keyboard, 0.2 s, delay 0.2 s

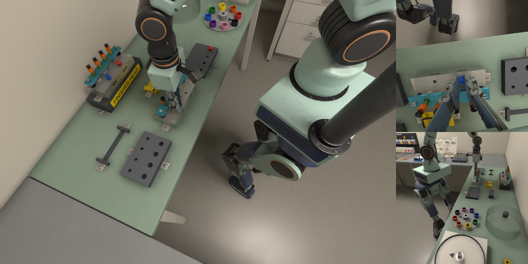R -93 508 349, -1 100 0, -25 0 -97, 13. Camera 1430, -5 90 44, 100 5 0

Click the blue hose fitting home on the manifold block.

> f5 x13
